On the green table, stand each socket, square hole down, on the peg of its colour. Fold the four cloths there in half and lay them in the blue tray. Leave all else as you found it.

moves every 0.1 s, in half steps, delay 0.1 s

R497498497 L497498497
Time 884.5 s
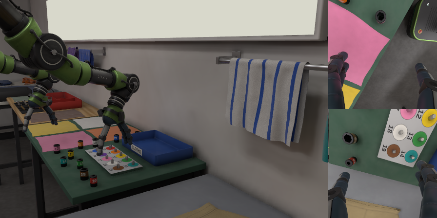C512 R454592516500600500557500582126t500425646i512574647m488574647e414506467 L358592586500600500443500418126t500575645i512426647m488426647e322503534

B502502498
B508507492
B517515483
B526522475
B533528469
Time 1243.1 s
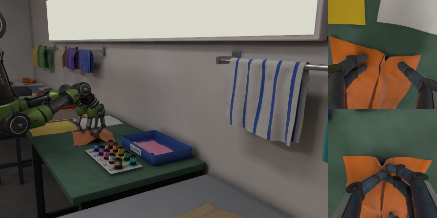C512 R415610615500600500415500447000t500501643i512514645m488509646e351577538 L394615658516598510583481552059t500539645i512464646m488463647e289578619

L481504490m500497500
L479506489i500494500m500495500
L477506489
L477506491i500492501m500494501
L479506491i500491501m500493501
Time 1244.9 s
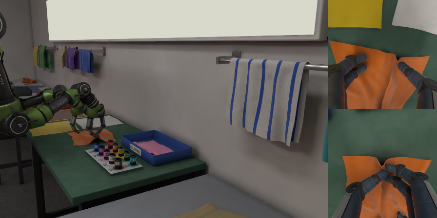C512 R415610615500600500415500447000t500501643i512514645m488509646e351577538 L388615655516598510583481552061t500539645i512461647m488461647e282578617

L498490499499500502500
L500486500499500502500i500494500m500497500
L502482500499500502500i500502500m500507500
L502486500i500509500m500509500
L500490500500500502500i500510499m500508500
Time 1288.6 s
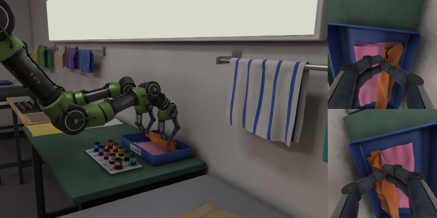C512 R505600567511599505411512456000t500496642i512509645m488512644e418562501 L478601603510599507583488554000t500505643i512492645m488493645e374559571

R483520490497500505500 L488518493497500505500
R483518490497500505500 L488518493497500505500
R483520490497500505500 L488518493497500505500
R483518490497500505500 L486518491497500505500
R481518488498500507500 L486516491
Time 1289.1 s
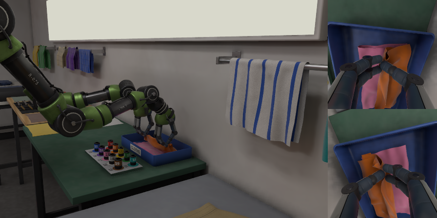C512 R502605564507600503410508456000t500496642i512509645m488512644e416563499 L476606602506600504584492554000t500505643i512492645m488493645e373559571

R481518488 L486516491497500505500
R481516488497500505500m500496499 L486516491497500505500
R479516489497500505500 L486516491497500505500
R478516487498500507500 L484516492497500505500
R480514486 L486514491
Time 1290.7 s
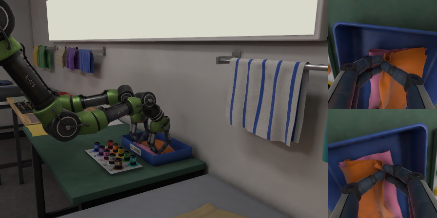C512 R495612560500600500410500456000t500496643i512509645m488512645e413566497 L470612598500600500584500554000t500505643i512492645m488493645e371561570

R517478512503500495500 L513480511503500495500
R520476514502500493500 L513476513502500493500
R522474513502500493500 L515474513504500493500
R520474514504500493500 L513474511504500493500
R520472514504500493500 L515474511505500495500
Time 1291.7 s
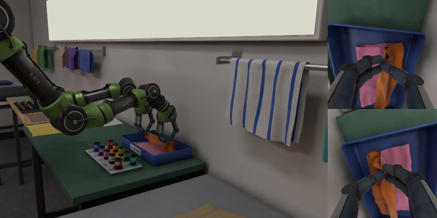C512 R505602566509599504411510456000t500496643i512509645m488512645e418562501 L478602603509599506583489554000t500505643i512492645m488493645e374559572

R519470512502500493500 L513470509505500495500
R519470512502500493500 L512470507505500495500
R517470512502500493500 L510470508503500495500
R517470512502500493500 L510470508502500493500
R517470512502500493500 L510470508502500493500
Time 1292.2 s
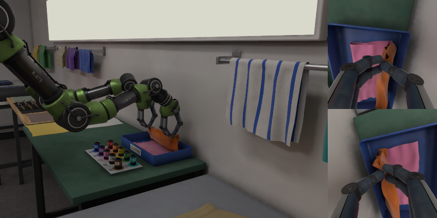C512 R509596569514599507411515457000t500496643i512509645m488512645e420560503 L481596605513599509583485554000t500505643i512492645m488493645e375557572

R517470512503500495500 L510470506503500495500
R515472511503500495500 L508472506503500495500
R513476509503500495500 L508474506
R510482508 L505482505503500497500
R505486505 L502486501
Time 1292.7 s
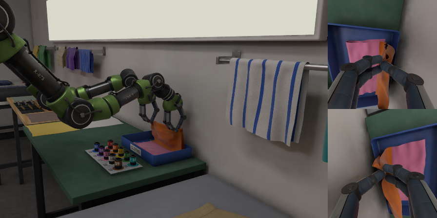C512 R513590572518598509412520457000t500496643i512509645m488512645e423557505 L483589607517598511582480553000t500505643i512492645m488493645e376556573

R502492501
L498496500
hold
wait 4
L498496500
R498498500 L500492500
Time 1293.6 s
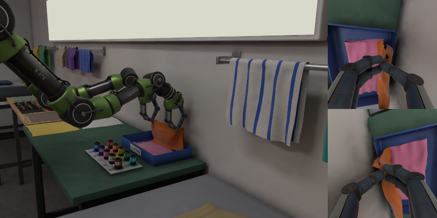C512 R514588572519598509412521457000t500496643i512509645m488512645e423557505 L484589608517598512582479553000t500505643i512492645m488493645e377556573

R498500500 L502488501
L503484503
R498502500 L506480507500500498500
R498502500 L508478508
R500504500 L513480509
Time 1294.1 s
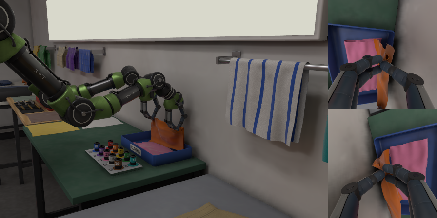C512 R514589573519598509412521457000t500496643i512509645m488512645e423556505 L485586609518598511582479553000t500505643i512492645m488493645e378555573

L514486509
R500502500 L517492510
R498502500 L515494511
R498502500 L510496508
L505496505
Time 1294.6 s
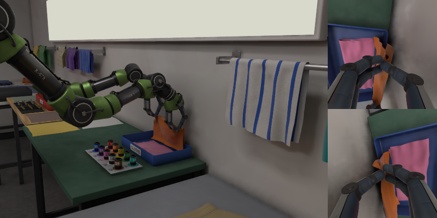C512 R515590573519598509412521457000t500496643i512509645m488512645e424556506 L489584611518598511582479553000t500505643i512492645m488493645e382551575

L502498501
hold
hold
hold
hold
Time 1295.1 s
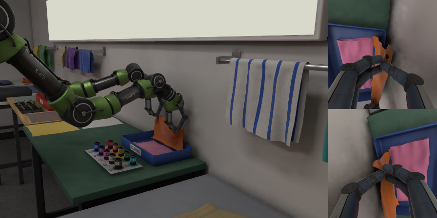C512 R515590573519598509412521457000t500496643i512509645m488512645e424556506 L490583612518598511582479553000t500505643i512492645m488493645e383550575

R498500499 L496500499
R496502499 L495502497
R493508498 L493508496
R490512494 L490510492
R487514491 L485510489499500502500
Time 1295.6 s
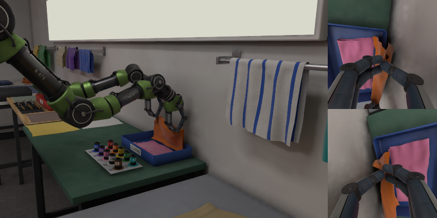C512 R514591573519598509412521457000t500496643i512509645m488512645e423557505 L489585611518598511582479553000t500505643i512492645m488493645e382550575

R483512488 L481508488
R478508487 L478506487499500502500
R476504485499500502500 L476504485499500502500
R476500485 L476500485499500502500
R476502485499500504500 L476498485497500503500
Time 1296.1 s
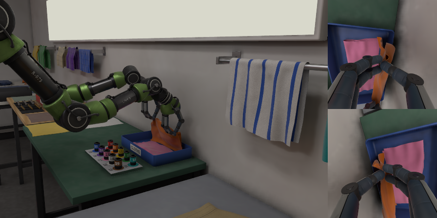C512 R510594570518598509412520457000t500496643i512509645m488512645e420560503 L485586608516598510582481553000t500505643i512492645m488493645e379553574

R476502485497500505500 L476500485497500505500
R476500485 L476500487
R478500487499500502500 L478500487
R480502486499500502500 L479500489499500502500
R486500491 L484500492
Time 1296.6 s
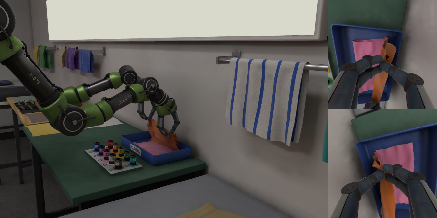C512 R506594567516598507412517457000t500496643i512509645m488512645e417562501 L481587605514599509583483554000t500505643i512492645m488493645e376556572

R488500495 L490498494
hold
hold
R498498499
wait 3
R498498499 L496498499
R495498497500500502500 L493498498
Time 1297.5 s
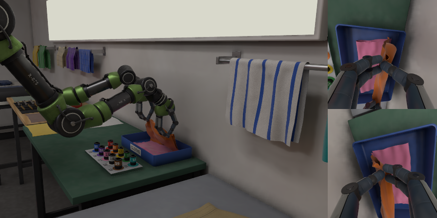C512 R504595566515599507411516457000t500496643i512509645m488512645e416563500 L479587604513599508583485554000t500505643i512492645m488493645e375557572

R490498494 L489498497
R488500493499500502500 L486500493499500502500
R486500491499500502500 L484500492
R486500491499500502500 L483502490
R485502489499500502500 L483504490499500502500
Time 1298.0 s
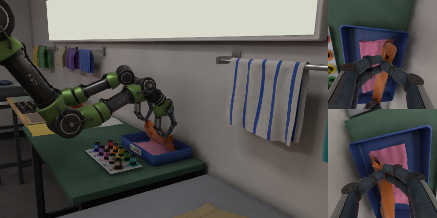C512 R502595565513599507411515457000t500496643i512509645m488512645e415564499 L477587603512599508583486554000t500505643i512492645m488493645e374558571

R485506489499500502500 L483506490
R486508493499500502500 L486508491499500502500
R488510495499500502500 L488510493
R493508496 L491508496
L493506498
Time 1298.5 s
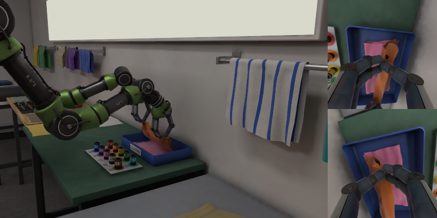C512 R499597563511599505411512456000t500496643i512509645m488512645e414565498 L474589601511599507583487554000t500505643i512492645m488493645e372560571

R498500499
L498498499
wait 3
L500498500
R500500500 L502498501
R503500503 L508500506
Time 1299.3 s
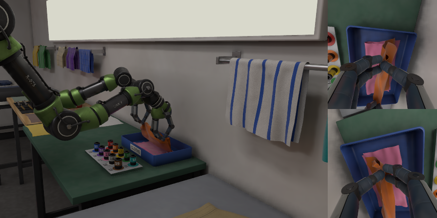C512 R499597563511599505411512456000t500496643i512509645m488512645e413565497 L474590601511599507583487554000t500505643i512492645m488493645e371560570

R505502505 L511500510
R503504503 L515500511
R498510500500500502500 L517500512
R495512497 L520500514
R493512496499500502500 L517502512501498498500
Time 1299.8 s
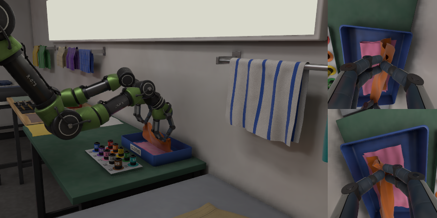C512 R500598563511599505411512456000t500496643i512509645m488512645e414565498 L477590603510599507583488554000t500505643i512492645m488493645e374558571

R491510496499500502500 L506508507
R491510496497500505500 L496514499
R490510494 L488516493500500500500
R490510494499500504500 L483516490499502502500
R490512494499500502500 L481516490497500503500
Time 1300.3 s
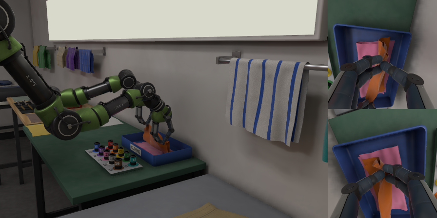C512 R499602562508600504410509456000t500496643i512509645m488512645e414565498 L478593604511599507583487555000t500505643i512492645m488493645e375558572

R493510496499500502500 L481518490497500505500
R493512496499500502500 L483518490497500505500
R491510496499500504500 L485520489
R491512496497500505500 L486520491497500503500
R491510496 L486522491497500503500
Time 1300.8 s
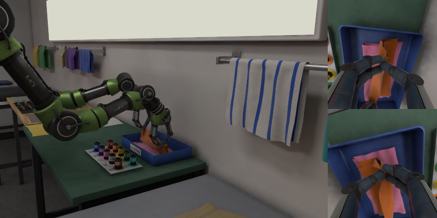C512 R497605561505600503410506456000t500496643i512509645m488512645e413566497 L474597602508600505583491555000t500505643i512492645m488493645e372560571

R493510496499500502500 L486522493497500505500
R493510496499500502500 L488522493497500505500
R493512496499500502500 L488520493
R491512496499500502500 L488520493499500502500
R491512496 L488522493499500502500
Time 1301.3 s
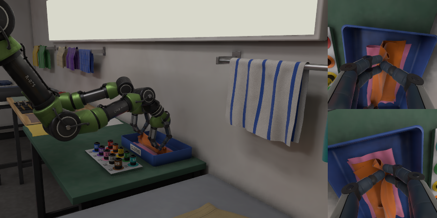C512 R496608560503600501410503456000t500496642i512509645m488512645e413566497 L472603600505600503583495555000t500505643i512492645m488493645e371561571

R490512494499500502500 L490522494497500505500
R492512494 L490524494
R493512496 L490524494497500503500
R493512496500500502500 L490524494499500502500
R491510496 L490522494499500502500
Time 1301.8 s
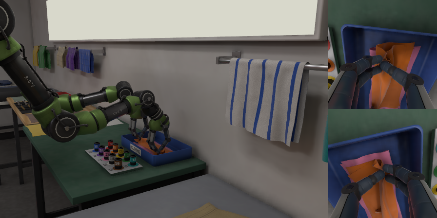C512 R494611560501600500410501456000t500496642i512509645m488512645e412566496 L470608599502600501584498555000t500505643i512492645m488493645e370561570

R493510496499500502500 L490520494499500502500
R493508496 L491518496499500502500
R495506497 L493514498
L496508499
hold
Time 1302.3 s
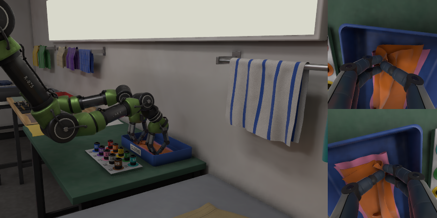C512 R493613559500600500410500456000t500496642i512509645m488512645e412567495 L469612598500600500584500555000t500505643i512492645m488493645e369562570

L498500499
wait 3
L498498499498500500500
R496498499 L495496497
L493496498499500502500
R495498497500500502500 L491496496
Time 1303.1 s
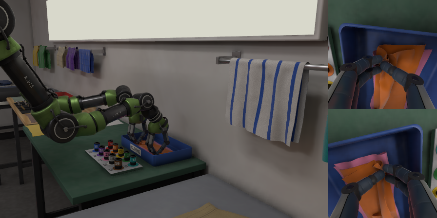C512 R493613559500600500410500456000t500496642i512509645m488512645e411567495 L468613597500600499584501555000t500505643i512492645m488493645e369562570

R495496497 L490496494499500502500
R495496495 L488498495499502502500
R495496497498500500500 L490498494499502502500
R495498497 L491498496499500502500
L493498498499500502500
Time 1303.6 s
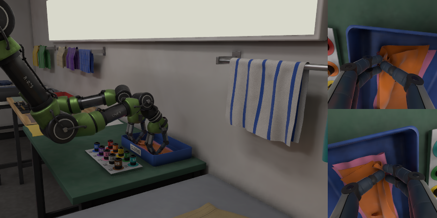C512 R492613558499600500410499456000t500496642i512509645m488512645e411567495 L466612596498600498584503554000t500505643i512492645m488493645e368563570

L495498497
hold
L498498499
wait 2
Rt500505498i500493498m500497499 Lt500495498i500504499m500505498
Rt500496500i500500499m500501500 Lt500503500i500498500m500498500
R498496499t500487502i500507501m500506501 Lt500512502i500492501m500491501
Rt500485503i500510501m500507502 Lt500515503i500489502m500488502
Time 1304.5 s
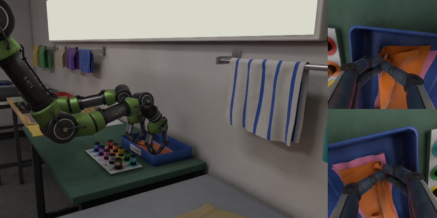C512 R492613558499600499410498456000t500496643i512509645m488512645e411567495 L466612596497600498584504554000t500505643i512492645m488493645e368563570

Rt500488503i500509502
Rt500494501
Lm500498500
Ri500501500
L498496499
R498496499
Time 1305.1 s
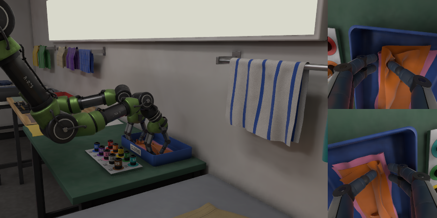C512 R492613558499600499410498456021t500480645i512519647m488518647e411567495 L466612596497600498584504554021t500520646i512481647m488481647e368563570

R496494499 L496494499
R495492497 L495494497
R493492498 L493492498
R495492497 L495490497
R496492499 L496492499
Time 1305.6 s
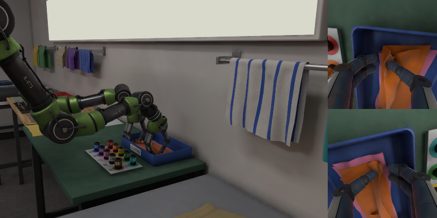C512 R492612558499600499410498456022t500480645i512519647m488518647e411567495 L465611596497600498584504554022t500520646i512481647m488481647e368563570

R498492499 L496492499
hold
R498496499 L498496499
hold
hold
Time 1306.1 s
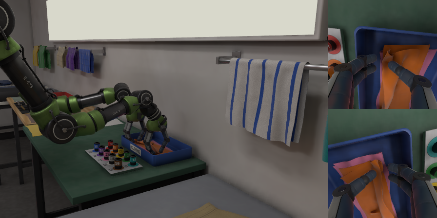C512 R491610557499600499410498456022t500480645i512519647m488518647e411568495 L465610595497600498584504554022t500520646i512481647m488481647e367563570

hold
R498496500t500503500i500497500m500498500 L498496500t500497500i500503500m500503500
R498492500t500503499i500497499m500497499 L498492500t500496499i500503499m500503499
R498484500502498500500t500502500i500498500m500498500 L498484500501500498500t500492497i500506498m500506498
R498478499t500503499i500497499m500497499 L500478502503500495500t500488495i500509497m500509497
R500472500502498500500t500501500i500499500m500500501 L505472503503498495500t500500501i500500501m500500501
R503470505501498498500t500503499i500497499m500498499 L509472504503498495500t500506503m500497502
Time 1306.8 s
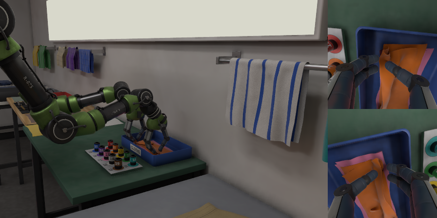C512 R491608557499600500410499455016t500483645i512516646m488516646e411568495 L465608596498600499584503554007t500512643i512487645m488487645e367563569

R509476512t500498501i500501501m500501501 L518478508t500507503
R515486519t500499501 L525488508501500498500
R520494522501500498500 L529494511501500498500
R522498523 L531496511
R522498523 L529496509501500498500
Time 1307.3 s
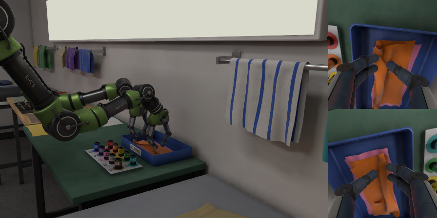C512 R494604560500600500411500455016t500483645i512516647m488517647e413566497 L470604597500600500584500555015t500517646i512485647m488485647e371561570

R522496523 L529496509
R522496522501500498500 L529498509501500498500
R522496522 L529498511
R522498522 L529498509501500498500
R522500523501500498500 L529498509
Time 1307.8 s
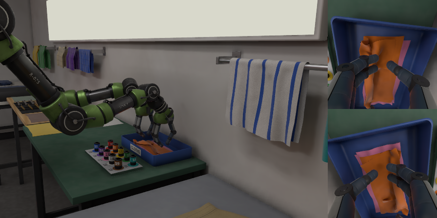C512 R500604566501600501411501455016t500483646i512516647m488517647e418562501 L477604600501600501584498555015t500517646i512485647m488485647e377556572

R522504522 L529502509501500498500
R519508518 L527508508
R512516514 L518516506
R504524507 L509524502
R498528500 L500528500
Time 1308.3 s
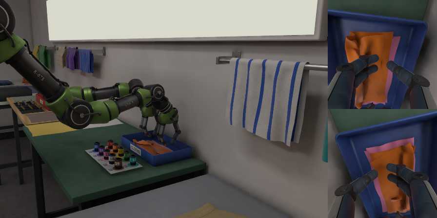C512 R505606570502600502411502455016t500483646i512516647m488517647e422558505 L484606602502600502584497555015t500517646i512485647m488485647e383550573

R493528496 L493528496
R486522491 L484522492
R476514485 L476514485
R471506482498500500500 L471506482498500500500
R469500481499500502500 L469502481
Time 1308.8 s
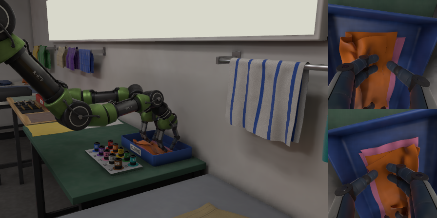C512 R503612570502600502411502455016t500483646i512516647m488517647e420559504 L482612601502600502584497555015t500517646i512485647m488485647e381552572

R469500481 L469500483499500502500
R471500482499500502500 L469502483499500504500
R471502482 L471500482
R471500482499500502500 L469502481499500502500
R469500481499498502500 L471500480499500502500
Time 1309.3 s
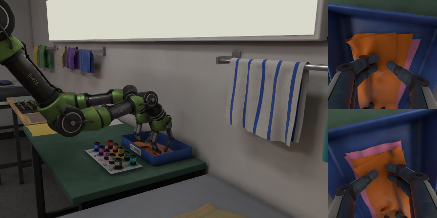C512 R496612565500600501411501455016t500483646i512516647m488517647e415564500 L476612597501600501584499555015t500517646i512485647m488485647e375557570

R471500480499498502500 L469502481
R473502482499500502500 L473500484499500502500
R476502485 L476502485
R481500490499500502500 L483500488
R488500495 L487502491498500500500
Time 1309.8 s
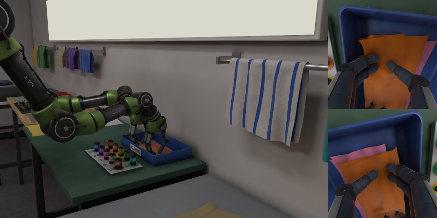C512 R490613561499600500411499454016t500483646i512516647m488517647e411567496 L470613593499600500584501555015t500517646i512485647m488485647e370561568

R493498498
L496498499
hold
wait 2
L500498500
L500498502
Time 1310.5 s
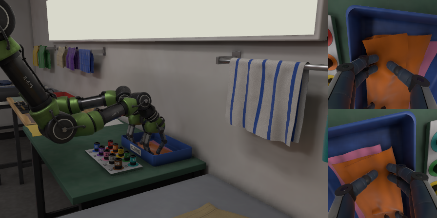C512 R489613561498600499411498454016t500483646i512516647m488517647e410567496 L468613592499600499584502555015t500517646i512485647m488485647e369562568

R502498500 L503498503
R502498501 L505500505
R505498503 L508500506
R505498505 L510498508
R505498505 L510498508
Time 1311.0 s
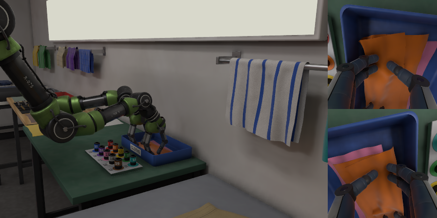C512 R490613561498600499411498454016t500483646i512516647m488517647e411567496 L470613593499600499584502555015t500517646i512485647m488485647e370561569

R505498503 L510498508
R505498503 L511498510500502500500
R505498503 L511498510
R505498503 L511498510
R505498503 L510498508
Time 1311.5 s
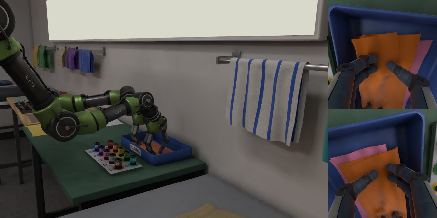C512 R491613562498600499411498454016t500483646i512516647m488517647e412566497 L473613595499600499584502554015t500517646i512485647m488485647e373559570

R505498503 L510498508
R505498503 L508498506
L505498505
R502498501
R500498500 L500498502
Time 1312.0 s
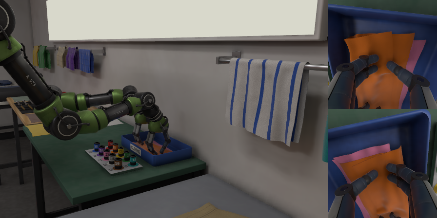C512 R493613563498600499411498454016t500483646i512516647m488517647e413565498 L475613597499600499584502554015t500517646i512485647m488485647e376557571

hold
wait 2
R498498499500500498500 L498498499502500500500
R498498499501500496500 L498498499501500498500
R498498500503500495500 L496498499503500495500
R496498501504500493500 L496498499504500493500
